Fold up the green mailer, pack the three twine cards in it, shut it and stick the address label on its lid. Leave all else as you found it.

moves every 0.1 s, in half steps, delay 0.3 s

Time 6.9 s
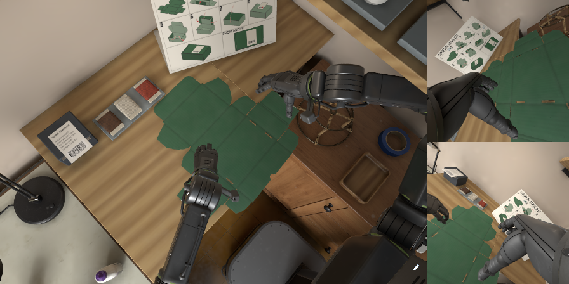C572 R546670326491599486428503569080t513490603i518589604m503590605r489590602l476588586e641642309 L509712296499600504489504401081t513510603i518411604m503410605r489410602l476412586e487678199

R441440408378526551500e501532524
R444414424361532550500e502536525
R451394453343540545500e504540527
R460382492327546540500e505542528
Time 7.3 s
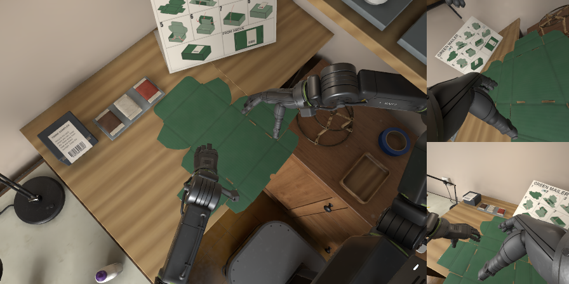C572 R536667312468579448431518570080t513490603i518589604m503590605r489590602l476588586e641644311 L509712296499600504489504401081t513510603i518411604m503410605r489410602l476412586e487678199

R472382536314548531500e508544528
R491388579303548525500e514548527
R509408613293544518500e519550524
R524440636287538513500e523552522
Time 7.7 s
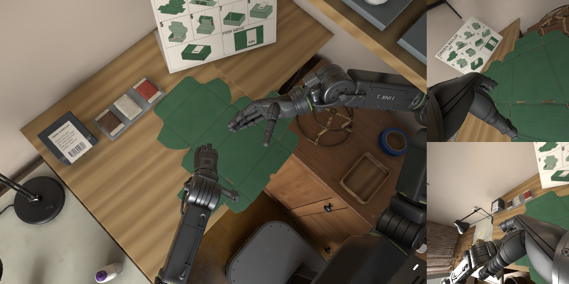C572 R525645302437490423435561546080t513490603i518589604m503590605r489590602l476588586e642652316 L509712296499600504489504401081t513510603i518411604m503410605r489410602l476412586e487678199

R536486646284534508500
R543534641285530503500
R547578621287526498500e527550515
R547612590294522493500e527548512
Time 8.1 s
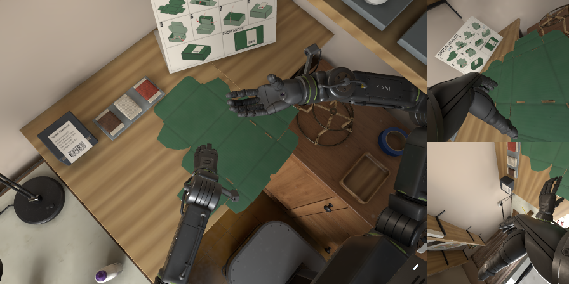C572 R526628324430429501431568475080t513490603i518589604m503590605r489590602l476588586e646659320 L509712296499600504489504401081t513510603i518411604m503410605r489410602l476412586e487678199

R539644559307522483500e517542511
R524674536327524469500
R510698519349526453500
R503710500370522440500
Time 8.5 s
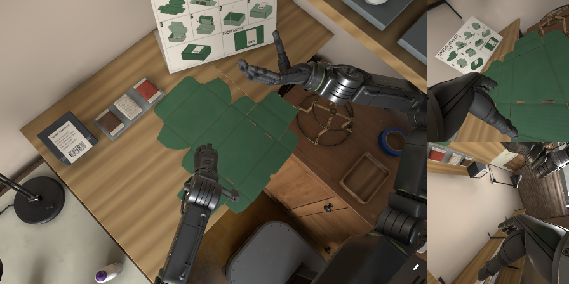C572 R534644347436486575424503436080t513490603i518589604m503590605r489590602l476588586e651668322 L509712296499600504489504401081t513510603i518411604m503410605r489410602l476412586e487678199

R507700480387516435500
R514674462403510438500e450512513
R521640450416508444500e455506509
R523606446431504452500e461504506
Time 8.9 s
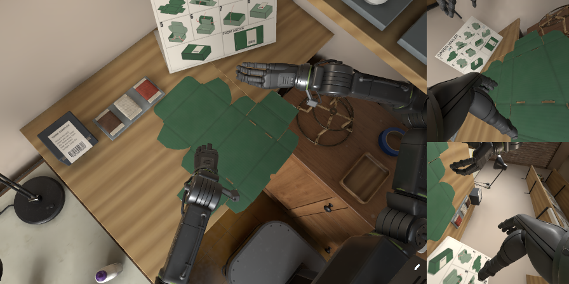C572 R537681350456568559411477460080t513490603i518589604m503590605r489590602l476588586e647672324 L509712296499600504489504401081t513510603i518411604m503410605r489410602l476412586e487678199

R521576450443502462500e466506506
R516552459458500472500e472506505
R510532472471500481500
R506516484483500489500
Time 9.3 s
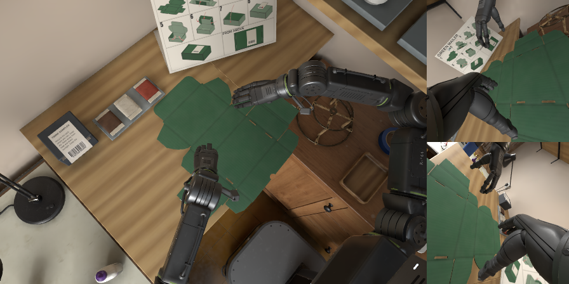C572 R541706341485597518404490472080t513490603i518589604m503590605r489590602l476588586e641673326 L509712296499600504489504401081t513510603i518411604m503410605r489410602l476412586e487678199

R504506493
hold
hold
hold
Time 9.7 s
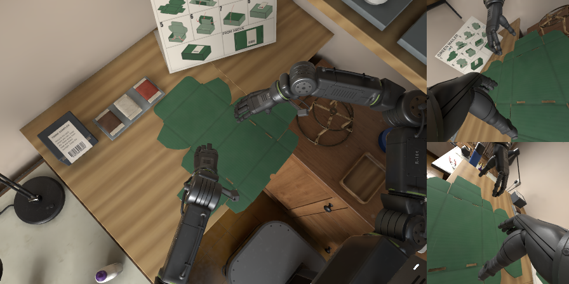C572 R543712336496600501404496473080t513490603i518589604m503590605r489590602l476588586e638673326 L509712296499600504489504401081t513510603i518411604m503410605r489410602l476412586e487678199

hold
R501498496
hold
R501496496
R501496496
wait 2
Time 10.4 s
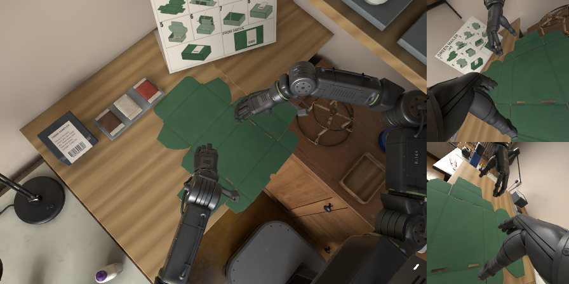C572 R543712336497600500404497474080t513490603i518589604m503590605r489590602l476588586e638673326 L509712296499600504489504401081t513510603i518411604m503410605r489410602l476412586e487678199

hold
L500500497
R500500497
Re497494500 Le500498503
Re499488502 Le499492502
Re499482502 Le499488502
R503500497e499482504 Le499486502
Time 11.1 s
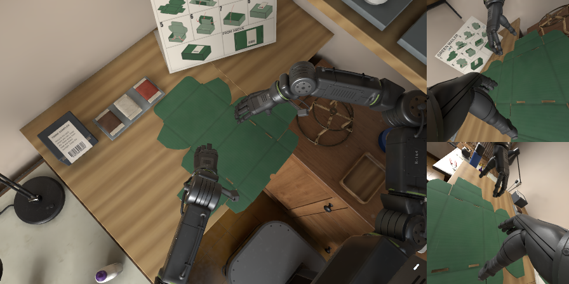C572 R543712336497600500404497474080t513490603i518589604m503590605r489590602l476588586e638673326 L509712296499600504489504401081t513510603i518411604m503410605r489410602l476412586e487678199

Re499480504 L501500498e497484503
Re497476503 Le497480503
Re497472503 Le499478502
Re495472503 Le499478502
